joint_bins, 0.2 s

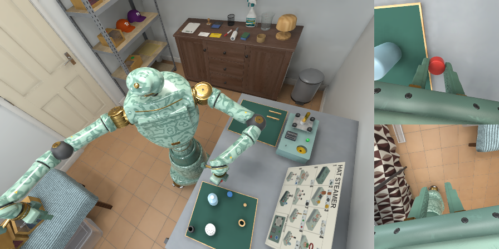R joints 114 63 -95 41 -140 130 -35, 461 -644 277, 0 0 -100, -57 -82 0, 32. L joints 75 48 -81 110 110 -108 137, 436 210 77, 1 -1 -100, -66 75 -1, 29. Torso joints 371. Base. Camera 721 163 1072, -58 -5 -81, 18 96 -19

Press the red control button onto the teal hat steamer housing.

128 128 128 129 128 128 128 74 127 158 131 139 131 134 129 46 128 128 128 128
